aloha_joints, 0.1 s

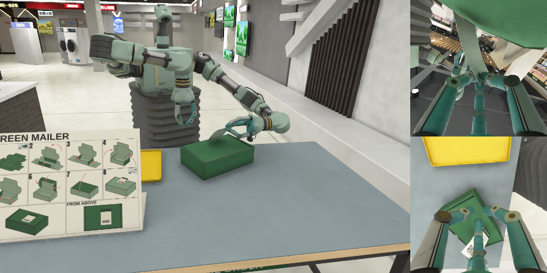R joints 110 25 -106 111 -103 93 108, 440 -81 186, 0 0 -100, -58 81 0, 19, tips 0 -18 147, 15 9 146, -15 9 146. L joints 56 27 -49 54 -74 111 15, 535 84 170, -30 -95 -1, 59 -18 -79, 0, tips 0 11 144, 5 0 145, -5 -1 145. Torso joints 325. Base. Camera 1375 -509 553, -80 46 -39, 49 87 2
[0.972, 0.477, -0.860, 0.950, -1.291, 1.939, 0.263, 0.00, 0.000, 0.011, 0.144, 0.005, 0.000, 0.145, -0.005, -0.001, 0.145, 1.917, 0.440, -1.846, 1.934, -1.801, 1.617, 1.888, 0.14, 0.000, -0.018, 0.147, 0.015, 0.009, 0.146, -0.015, 0.009, 0.146, 0.325, 0.000, 0.000, 0.000]

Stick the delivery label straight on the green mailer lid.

[0.966, 0.479, -0.857, 0.961, -1.289, 1.931, 0.270, 0.03, 0.000, 0.001, 0.139, -0.014, 0.008, 0.132, 0.014, 0.007, 0.132, 1.917, 0.440, -1.846, 1.934, -1.801, 1.617, 1.888, 0.14, 0.000, -0.018, 0.147, 0.015, 0.009, 0.147, -0.015, 0.008, 0.146, 0.325, 0.000, 0.000, 0.000]
